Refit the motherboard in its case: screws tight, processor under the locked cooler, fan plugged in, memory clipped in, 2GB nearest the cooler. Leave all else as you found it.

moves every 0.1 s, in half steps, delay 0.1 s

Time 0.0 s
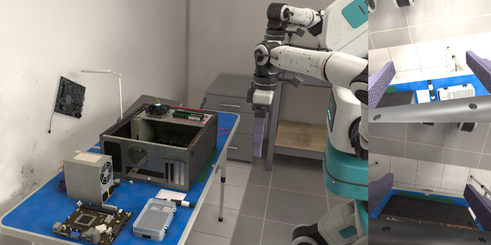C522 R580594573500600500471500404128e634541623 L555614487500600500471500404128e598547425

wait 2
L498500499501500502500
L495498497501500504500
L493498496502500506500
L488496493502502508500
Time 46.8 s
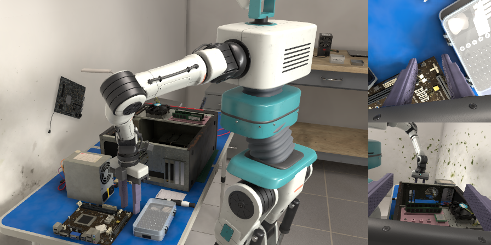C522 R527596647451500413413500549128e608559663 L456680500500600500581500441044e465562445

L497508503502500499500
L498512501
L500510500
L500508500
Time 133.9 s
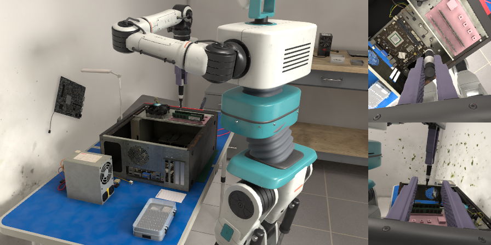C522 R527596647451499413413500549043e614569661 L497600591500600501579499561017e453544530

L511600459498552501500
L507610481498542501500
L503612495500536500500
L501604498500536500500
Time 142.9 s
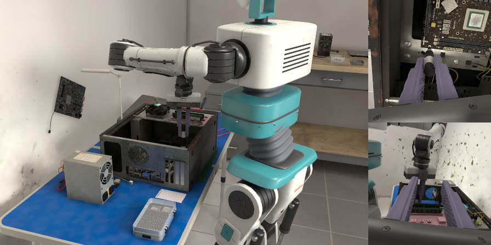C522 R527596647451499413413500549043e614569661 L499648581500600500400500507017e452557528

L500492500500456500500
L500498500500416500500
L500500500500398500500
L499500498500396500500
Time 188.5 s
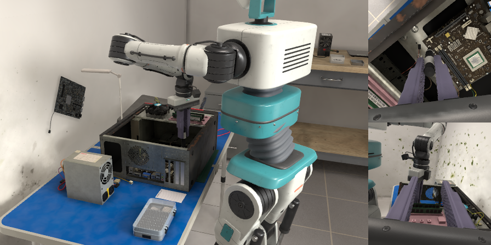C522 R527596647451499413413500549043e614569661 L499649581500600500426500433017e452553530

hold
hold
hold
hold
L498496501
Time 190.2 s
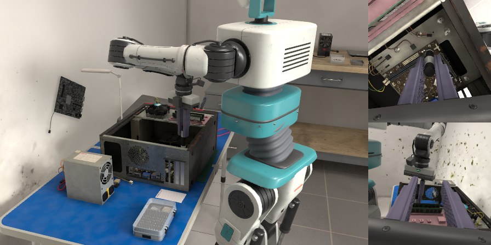C522 R527596647451499413413500549043e614569661 L499648581500600500578500437017e452556528

L500500500500394500500
L500500500500396500500
L501500502498396501500
L500500500500394500500
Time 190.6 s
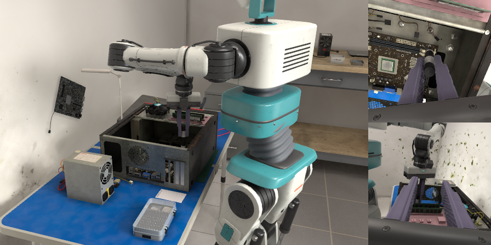C522 R527596647451499413413500549043e614569661 L499648581500600500599500512017e451558527

L500500500500402500500e499504498
L500500500500440500500
L500498500500478500500
L500498500
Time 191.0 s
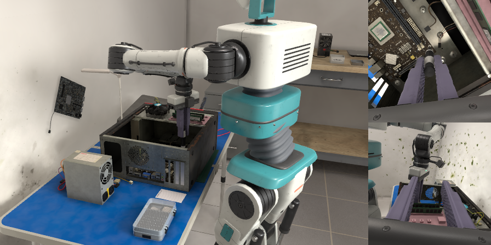C522 R527596647451499413413500549043e614569661 L499648581500600500571500570017e451560526

hold
hold
L500502500
L500504500
L500506500
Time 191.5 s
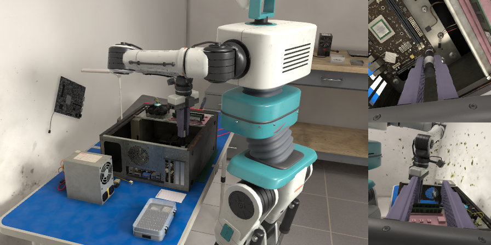C522 R527596647451499413413500549043e614569661 L499648581500600500570499572017e451560526

L500506500
L500508500
L500508500
hold
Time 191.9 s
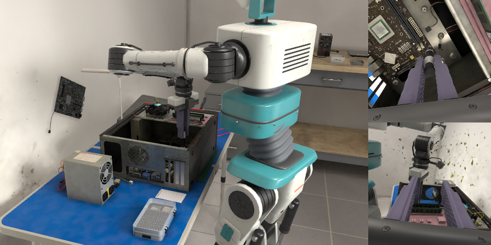C522 R527596647451499413413500549043e614569661 L499649581500600500570499572017e451560526

hold
hold
L502506499500546500500
L502506499500590500500
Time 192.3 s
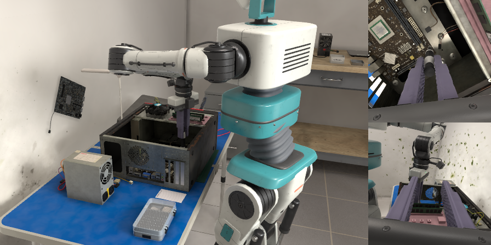C522 R527596647451499413413500549043e614569661 L499649581500600500570500572017e451560527

L502506499500604500500
L501506498500602500500
L501506498500578500500
L500500500500474500500
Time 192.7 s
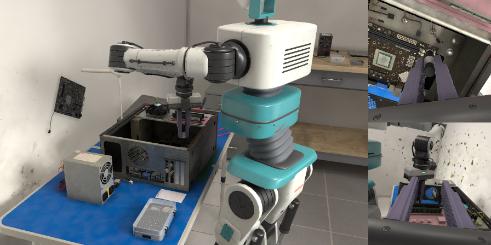C522 R527596647451499413413500549043e614569661 L499649581500600500600500509017e452559528

hold
hold
hold
hold
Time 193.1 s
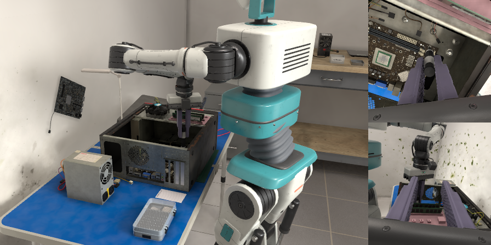C522 R527596647451499413413500549043e614569661 L499649581500600500598500520017e452559528

hold
L500504500
L500506500500508500500
L500506500500544500500
L500506500500576500500
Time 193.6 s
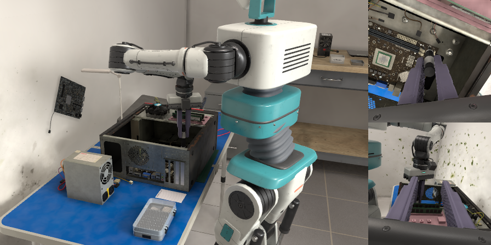C522 R527596647451499413413500549043e614569661 L499649581500600500598500518017e452560528

L500506500500558500500e501492504
L500506500500524500500
hold
hold
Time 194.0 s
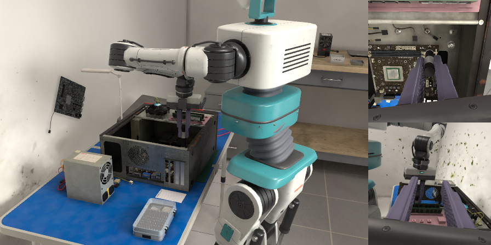C522 R527596647451499413413500549043e614569661 L499649581500600500598500481017e452558528

hold
hold
hold
hold
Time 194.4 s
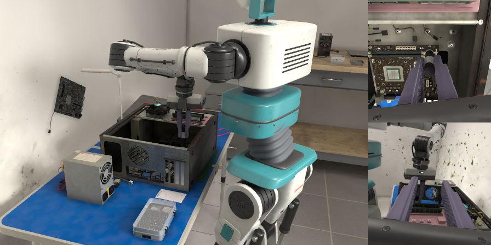C522 R527596647451499413413500549043e614569661 L499649581500600500598500481017e452558528

hold
hold
hold
hold
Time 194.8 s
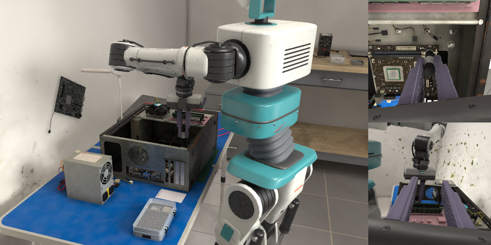C522 R527596647451499413413500549043e614569661 L499649581500600500598500481017e452558528

hold
hold
hold
L500498500
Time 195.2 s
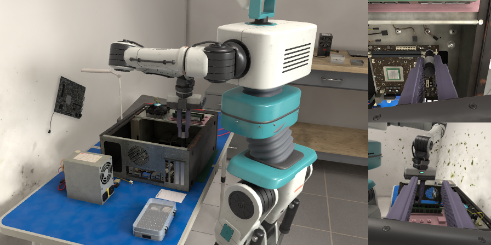C522 R527596647451499413413500549043e614569661 L499649581500600500598500481017e452558528

L500488500500498500500
L500462500500472500500
L494440495499440498500
L484446467499418498500
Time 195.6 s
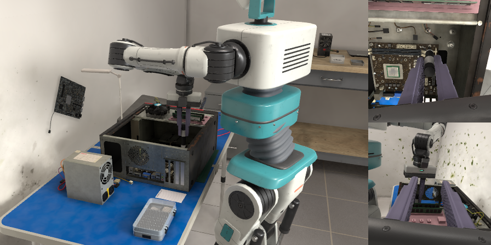C522 R527596647451499413413500549043e614569661 L499646581500600500599500490017e451556528

L476466436500404500500e477476432
L467484418498398501500
L465496412496398501500
L470502423493398504500
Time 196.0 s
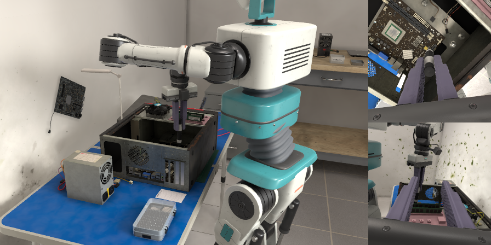C522 R527596647451499413413500549043e614570661 L494637569500600501583499556017e447552513

L476504436492396507500
L477514444488398508500e496502468
L478524448488406510500
L486530462492438509500
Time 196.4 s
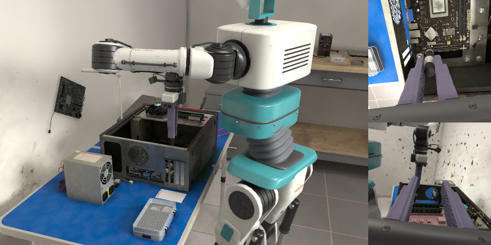C522 R527596647451499413413500549043e614569661 L488639554498600494519506598017e445553500

L492532481495472504500
L496520495
L498506501
hold
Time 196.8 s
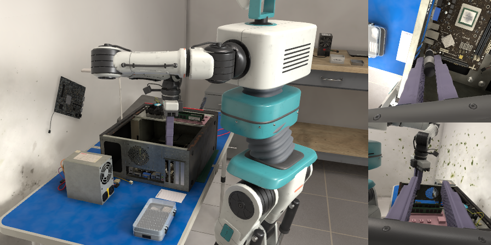C522 R527596647451499413413500549043e614569661 L486644549497599489489511599017e445556499

L500500500
hold
L502504499
L503506497
L503508497
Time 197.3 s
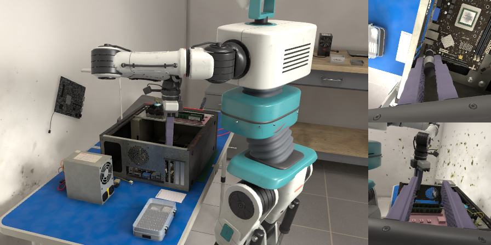C522 R527596647451499413413500549043e614569661 L486645549497599489490510599017e445556498

L502508499
L500506500
hold
hold
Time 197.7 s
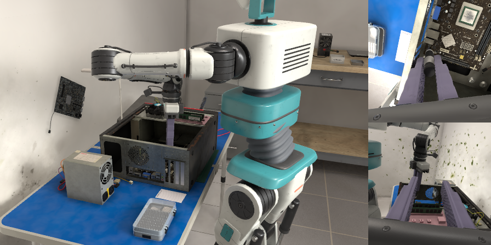C522 R527596647451499413413500549043e614569661 L487646548497599489490510599017e445557499

L500500500
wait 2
L500504500
L499508498
L499508498
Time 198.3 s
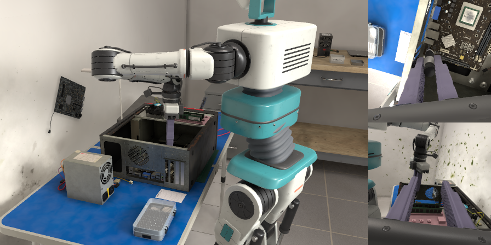C522 R527596647451499413413500549043e614569661 L487647548497599489490510599017e445558499

L500506500
L500504500
hold
hold
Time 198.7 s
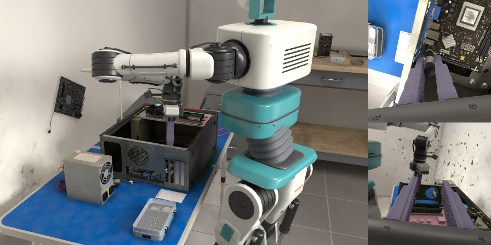C522 R527596647451499413413500549043e614569661 L487648548497599489490510599017e445558499

hold
hold
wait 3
L500502500
hold
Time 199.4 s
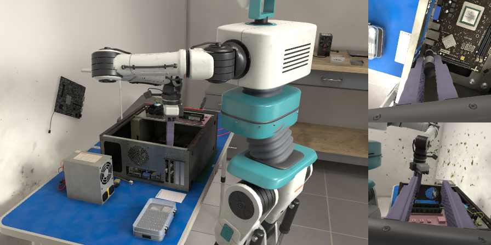C522 R527596647451499413413500549043e614569661 L487648548497599489490510599017e445558499

hold
hold
hold
hold
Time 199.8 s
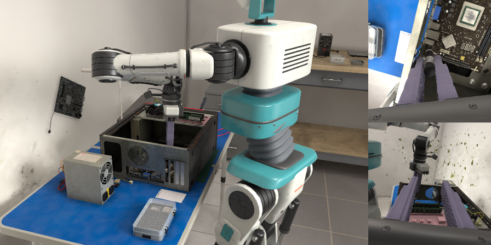C522 R527596647451499413413500549043e614569661 L487648548497599489490510599017e445558499

hold
hold
L500504500
hold
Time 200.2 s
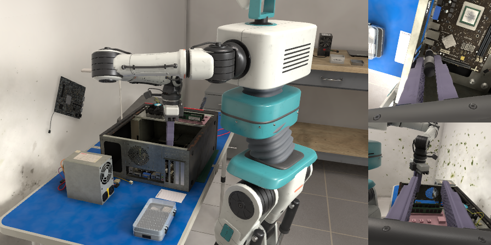C522 R527596647451499413413500549043e614569661 L487649548497599489490510599017e445558499

hold
hold
hold
hold
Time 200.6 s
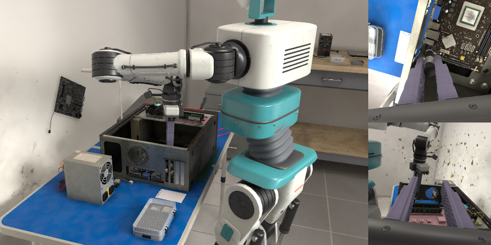C522 R527596647451499413413500549043e614569661 L487649548497599489490511599017e445558499

hold
hold
hold
L498502499
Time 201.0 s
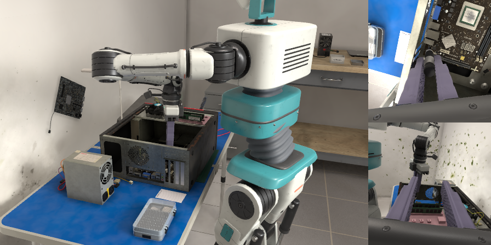C522 R527596647451499413413500549043e614569661 L487649548497599489490511599017e445558499

L499502498500506500500
L499502498499544496500
L501502498498584492500e501486510
L499502498497602490500
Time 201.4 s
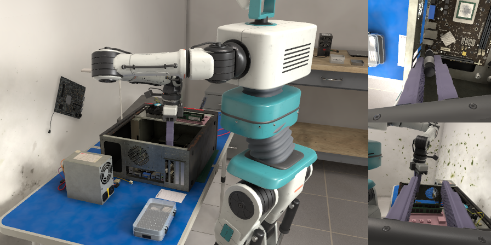C522 R527596647451499413413500549043e614569661 L487649548497599489512511599017e445558499

L498502501497606489500
L501502502495606489500
L498502501497604489500e503486510
L498502501497604489500
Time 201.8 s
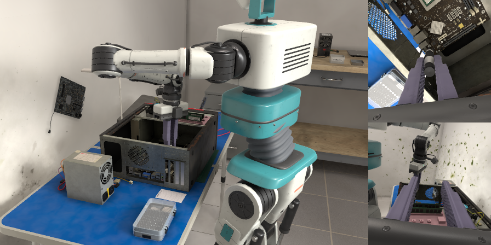C522 R527596647451499413413500549043e614569661 L487649548496599489580510559017e445556500

L498502499498606488500
L499502498499606490500e502484506
L502502501497604490500
L499502502497604489500
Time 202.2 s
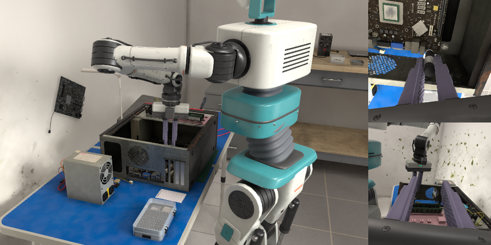C522 R527596647451499413413500549043e614569661 L487649548496599489599502484017e445552501

L501502502497604489500
L498502501498604488500
L500502500498606488500e501484504
L501502502497606489500
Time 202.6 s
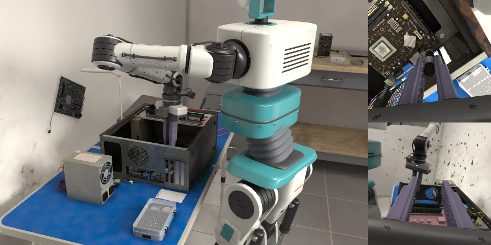C522 R527596647451499413413500549043e614569661 L486649548496599489557493418017e445550503

L502502501497598490500
L499502502498560492500
hold
hold
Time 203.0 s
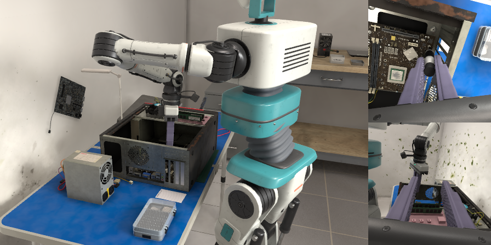C522 R527596647451499413413500549043e614569661 L486649548496599488504489401017e446547505

L500502500502500499500
hold
hold
hold
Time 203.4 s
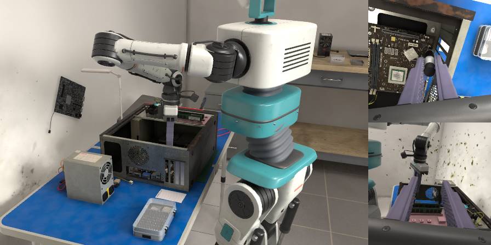C522 R527596647451499413413500549043e614569661 L486649548497599489503489401017e446547504

hold
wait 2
L500496500
L501492502501492502500
L501494502502454506500
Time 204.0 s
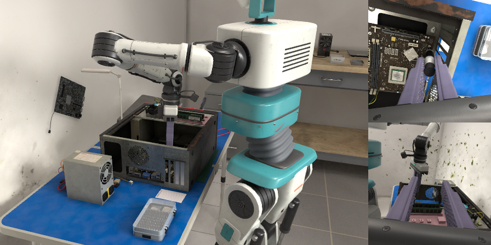C522 R527596647451499413413500549043e614569661 L486648548497599489503489401017e446547504

L502498499503416510500e499504496
L500500500503398511500
L501498502503396511500
L500498500505396511500e500510492
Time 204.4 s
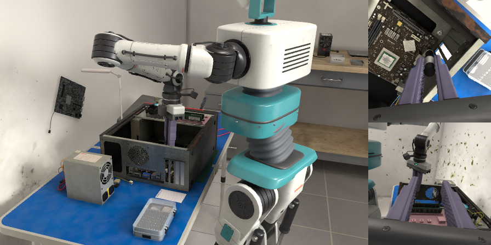C522 R527596647451499413413500549043e614569661 L487648548496599489554493416017e446548503

L499500498505396511500
L500500500503394511500
L500500500503394511500e499506498
L500500500503396511500
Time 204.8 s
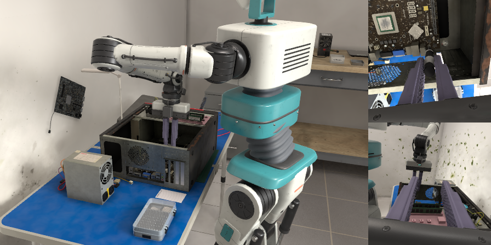C522 R527596647451499413413500549043e614569661 L487647548497599489598501480017e445551502

L500500500503396511500
L500500500503396511500
L499500502503396511500e499508496
L500500500503396511500
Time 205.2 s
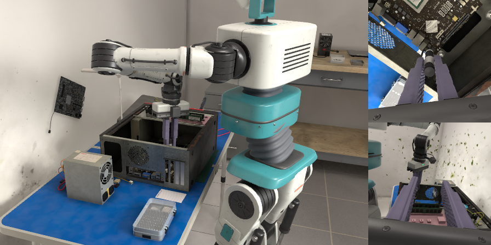C522 R527596647451499413413500549043e614569661 L487647548497599489582509556017e445554500

L500500500503396511500
L502500499503396511500e499508498
L500500500503402511500
L502500499502440508500
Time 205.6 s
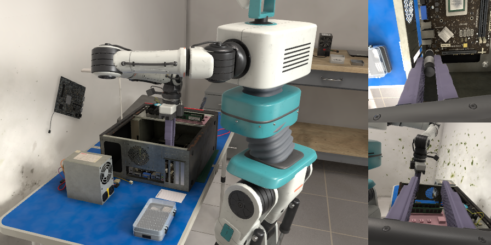C522 R527596647451499413413500549043e614569661 L487648548497599489517511598017e445556499

L500500500501478502500
hold
hold
hold
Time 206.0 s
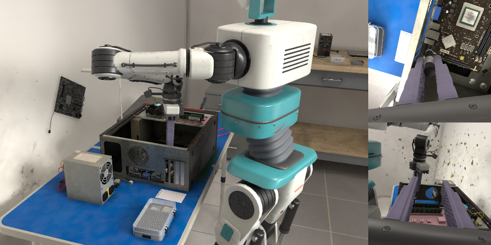C522 R527596647451499413413500549043e614569661 L487648548496599489489510599017e445557499

L500502500
L499504498
L499506498
hold
hold
